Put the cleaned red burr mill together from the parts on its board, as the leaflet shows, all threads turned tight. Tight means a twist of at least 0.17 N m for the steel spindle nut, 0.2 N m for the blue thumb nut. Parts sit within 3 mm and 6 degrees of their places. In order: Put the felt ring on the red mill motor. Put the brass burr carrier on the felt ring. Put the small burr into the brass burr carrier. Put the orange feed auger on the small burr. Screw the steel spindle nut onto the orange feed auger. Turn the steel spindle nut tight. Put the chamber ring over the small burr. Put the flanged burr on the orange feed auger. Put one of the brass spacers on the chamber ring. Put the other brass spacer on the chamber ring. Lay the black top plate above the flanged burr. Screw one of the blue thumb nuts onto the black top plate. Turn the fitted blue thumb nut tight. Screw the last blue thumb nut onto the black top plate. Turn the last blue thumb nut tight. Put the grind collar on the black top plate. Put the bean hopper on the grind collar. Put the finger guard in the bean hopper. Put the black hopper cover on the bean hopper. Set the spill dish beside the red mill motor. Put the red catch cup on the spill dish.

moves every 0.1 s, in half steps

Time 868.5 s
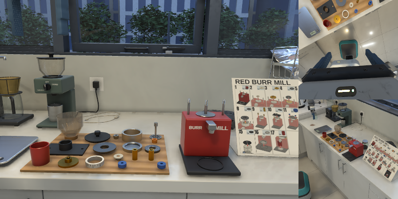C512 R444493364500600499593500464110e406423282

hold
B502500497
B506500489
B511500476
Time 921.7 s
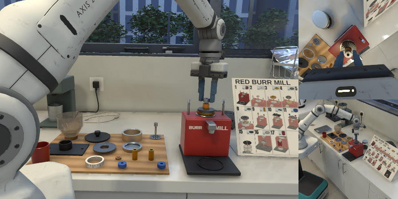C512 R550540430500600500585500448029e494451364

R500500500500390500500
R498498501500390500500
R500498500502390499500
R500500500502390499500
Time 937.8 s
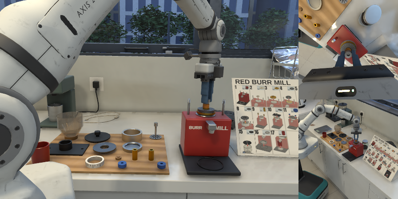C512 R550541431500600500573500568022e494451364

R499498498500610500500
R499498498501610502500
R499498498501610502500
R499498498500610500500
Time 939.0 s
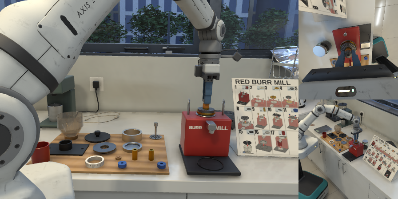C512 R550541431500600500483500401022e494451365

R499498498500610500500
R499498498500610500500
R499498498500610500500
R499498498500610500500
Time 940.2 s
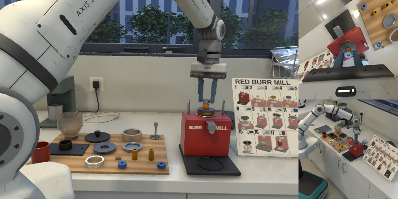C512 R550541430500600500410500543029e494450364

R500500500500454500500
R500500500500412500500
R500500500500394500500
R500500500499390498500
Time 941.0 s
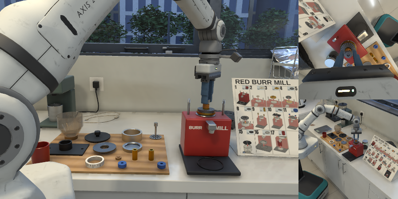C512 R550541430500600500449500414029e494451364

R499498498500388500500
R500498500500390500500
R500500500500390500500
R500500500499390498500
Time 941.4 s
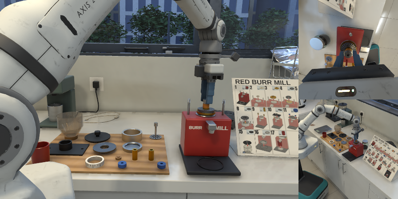C512 R550541430500600500529500404029e494451364

R500500500499390498500
R499498498500390500500
R499500498500390500500
R500500500500390500500
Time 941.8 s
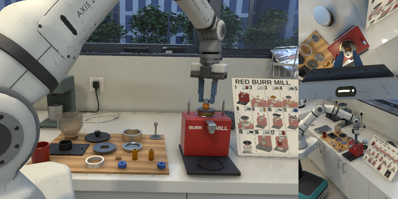C512 R550541430500600500590500457029e494451364

R500500500500390500500
R500500500502390499500
R500498500502390499500
R500498500499390498500
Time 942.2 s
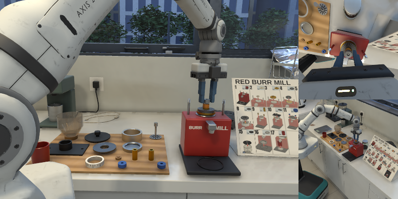C512 R550541430500600500593500537029e494451364

R500500500499388498500
R500500500500388500500
R499500498500390500500
R500500500502390499500
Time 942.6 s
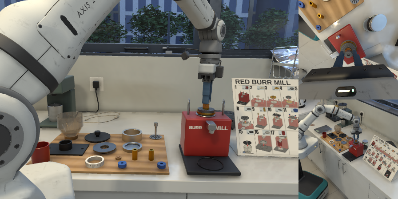C512 R550541430499600500534500594029e494451365

R500500500502390499500
R500498500499398498500
R500498500499436498500
hold
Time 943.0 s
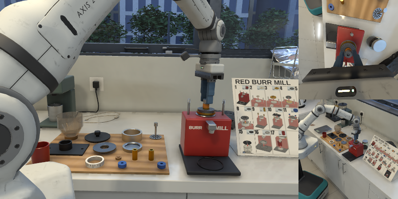C512 R550541431500600500476500597029e494451365

hold
R499500498500500500483
hold
hold
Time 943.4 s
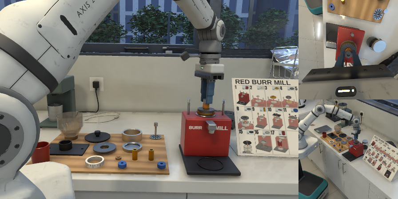C512 R550541431500600500475500597023e494451364

hold
hold
hold
R502500499500508500500
R502500499501544502500
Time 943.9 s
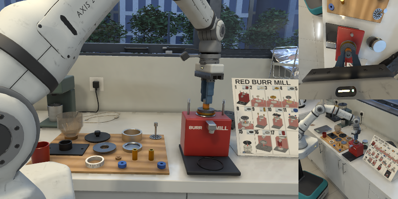C512 R550541431500600500478500597022e494451365

R502500499501582502500
R502500499500602500500
R502500499500606500500
R502500499500606500500
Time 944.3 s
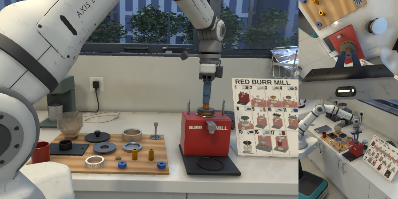C512 R550541431500600500545500589022e494451364

R502500499500606500500
R500500497500604500500
R499500498500604500500
R500500500501604502500
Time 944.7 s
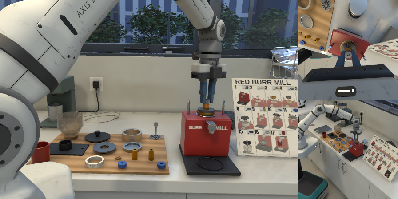C512 R550541430500600500595500531021e494451364

R500498500501604502500
R500498500500606500500
R500498500500606500500
R500498500501604502500
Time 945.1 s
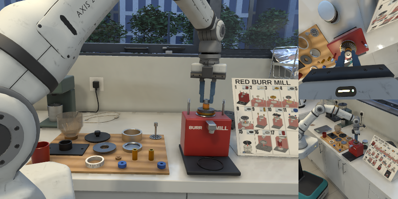C512 R550541430500600500589500454021e494451364

R500500500501604502500
R500498500501604502500
R500498500501604502500
R500498500501606502500
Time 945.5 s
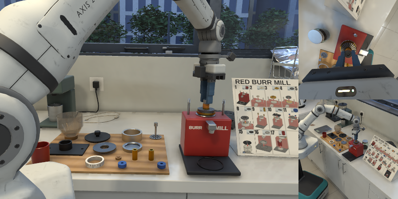C512 R550541430500600500531500405021e494451364

R502498499501606502500
R502498499501604502500
R502498499501604502500
R502498499500606500500
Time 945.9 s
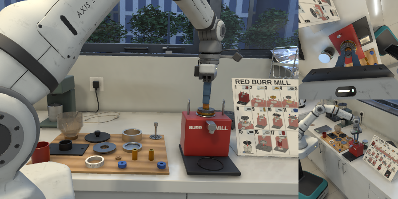C512 R550541431500600500455500411021e494451365

R500498497500606500500
R499498498500606500500
R499500498500600500500
R500500500500564500500
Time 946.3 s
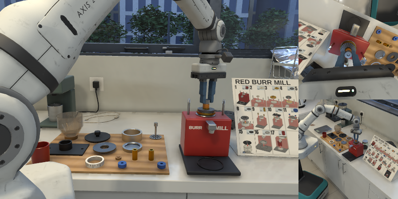C512 R550541430500600500406500467022e494451364

hold
R500500500500504500500
hold
R500500500500506500500
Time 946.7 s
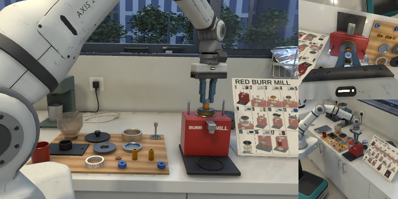C512 R550541430500600500403500478021e494451365

R500500500500536500500
R500500500500570500500
R500500500500588500500
R500500500500586500500
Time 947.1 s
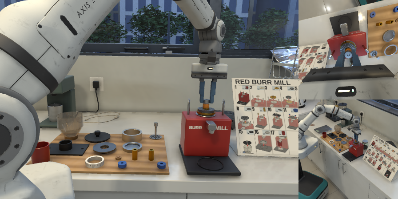C512 R550541430500600500402500520023e494451365

R500500500500554500500
hold
hold
hold
R500500500500500500510
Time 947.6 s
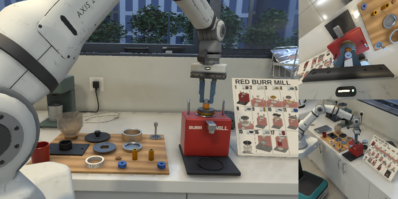C512 R550541430500600500410500543022e494451365

R500500500500500500509
hold
hold
hold
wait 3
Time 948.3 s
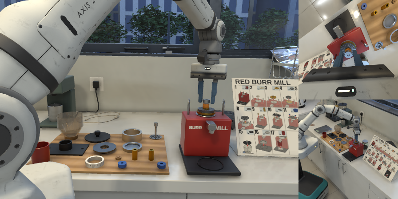C512 R550541430500600500410500543031e494451365

R497472500
R492448503502498499540
R475450510502488499540
R455472518500474500540
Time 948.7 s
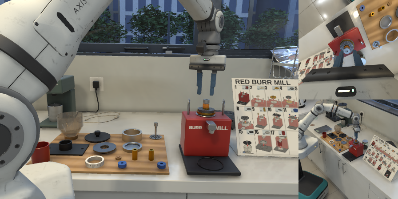C512 R548533431500600500408500539033e491448363

R444492526498466501540
R440502527500464500540
R439512526500464500540
R439520526500464500535
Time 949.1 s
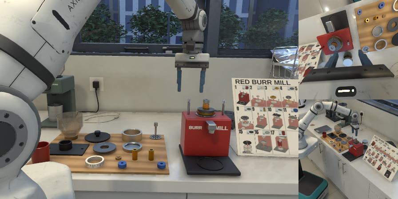C512 R535533437500600500401500514069e485446365

R442528526500462500500
R443536525500462500500
R445542524500464500500
R446546525501464502500
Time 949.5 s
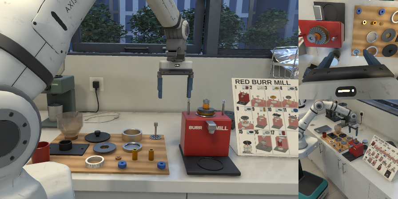C512 R523541443500600500401500486095e481447368

R447546524501464502500
R448546521500464500500
R446546522500462500500
R446546522500462500500
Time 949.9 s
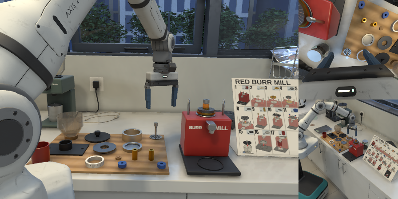C512 R511551448500600500409500458095e477449374

R447546524500464500500
R445544524500464500500
R445542524500464500500
R445540524501464502500
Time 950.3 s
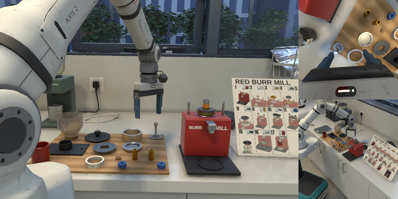C512 R500561453500600500424500435095e473453380

R443540525501464502500
R443540525500464500500
R449534523500466500500
R457528519500472500500
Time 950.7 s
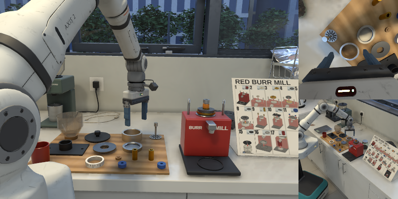C512 R488569458500600500444500417095e468458385

R475516510502484499500
hold
R499498498501500502500
hold
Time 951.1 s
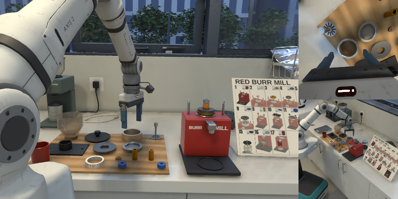C512 R484571460500600500450500413095e467459387

hold
R501518502
R501538502
R501548502
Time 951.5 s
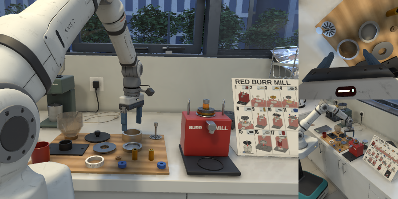C512 R485575460500600500450500413095e467461388

R499546498
R499534498
R500524500
R500512500
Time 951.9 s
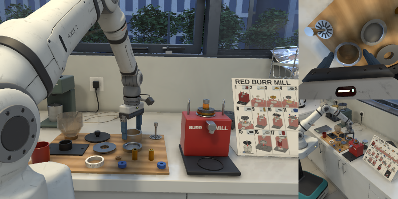C512 R484583460500600500450500413095e468465391

hold
hold
R500500500499500498479
hold
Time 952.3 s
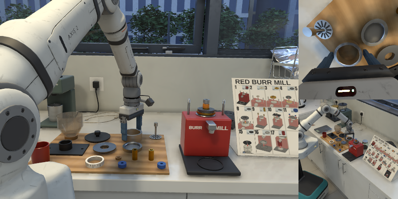C512 R484584460500600500450500413095e468465391

R498500501500500500500
hold
hold
hold
R500496500
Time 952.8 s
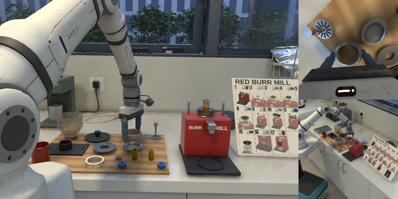C512 R484584460500600500450500413083e468466392

R500488500
R500476500
R500464500
R500460500
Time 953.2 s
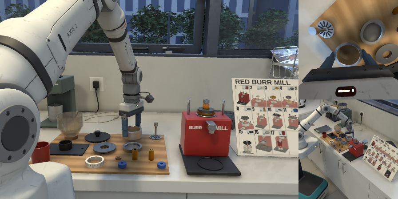C512 R484580460500600500450500413083e467463390

R500474500
R500490500
R500498500
hold
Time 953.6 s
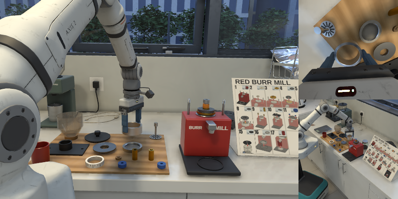C512 R484576460500600500450500413083e467462389

R502494499
R509470495500492500500
R518442491500484500500
R527416486500478500500
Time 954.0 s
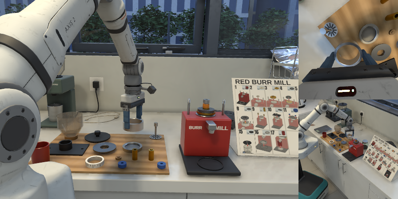C512 R486570459500600500455500411083e468458386

R532400485500472500500
R534394485500470500500
R536394484500470500500
R546400481500470500500
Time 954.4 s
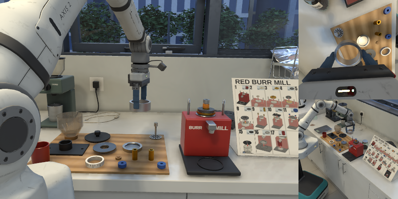C512 R494548456500600501476501403083e469449376

R557410475499468498500
R573432467499468498500
R588454460500468500500
R599470457500470500500
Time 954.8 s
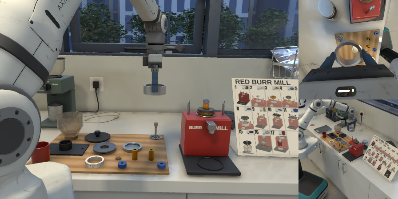C512 R509533449500600501500501400083e474444369

R602480455499470498500
R600486456499470498500
R600490456500470500500
R602496455500472500500
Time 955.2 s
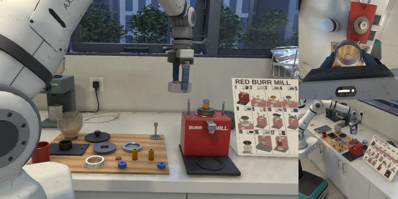C512 R531530439499600500523501403083e483445364

R599500454499472498500
R581504464499476498500
R560506473499482498500
R532504485
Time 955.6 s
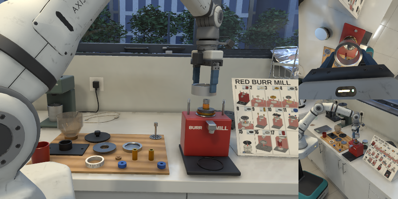C512 R549531431500600500540500408083e492448363

R509500495
hold
R498500501500498500500
hold
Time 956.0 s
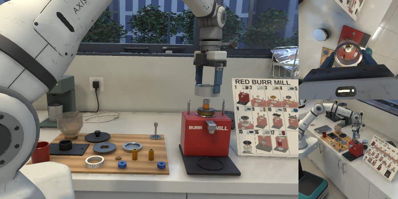C512 R550531430500600500541500409083e492448363

hold
R499518498
R499538498
R500550500
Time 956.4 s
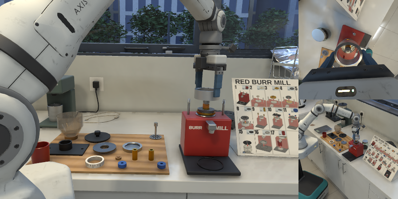C512 R550535430500600500541500409083e493449363

R500548500502500499500
R500546500
R500542500
R500534500
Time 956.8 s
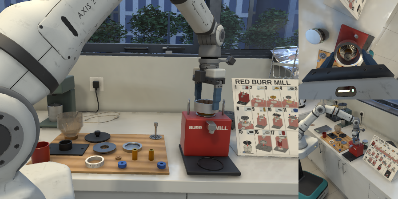C512 R550546430500600500541500409083e495452365

R498520501
R497508500
hold
hold
R500500500500500500510
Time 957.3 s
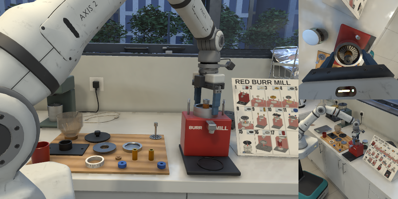C512 R550549431500600500541500409083e495453366

hold
hold
hold
hold
hold
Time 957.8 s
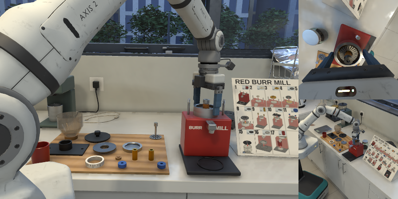C512 R550549431500600500541500409093e495453366

R499472498
R499444498
R492424499500500500503
R478426502
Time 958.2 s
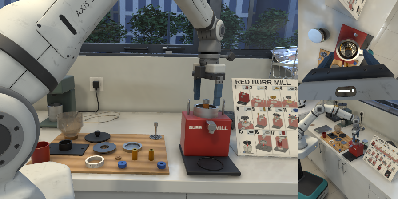C512 R549539430500600500541500409093e493450364

R443450502
R409478501
R394500502
R394516502
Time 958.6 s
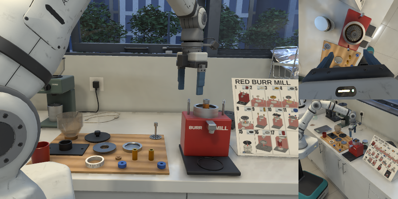C512 R532532431501600500541500409096e482442360

R400534503
R403546503
R410558503
R417568502
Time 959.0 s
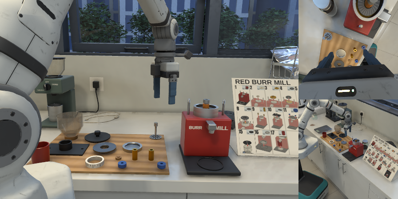C512 R511542432501600500541500409096e474439360

R422572501
R422574501
R417570502
R414566502
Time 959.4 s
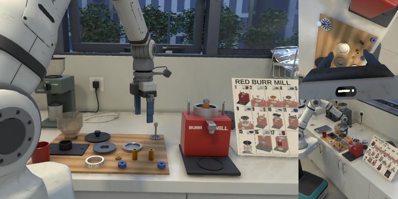C512 R494558432501600500541500409096e469441365

R410560503
R407556502
R404548502501500502500
R406542501
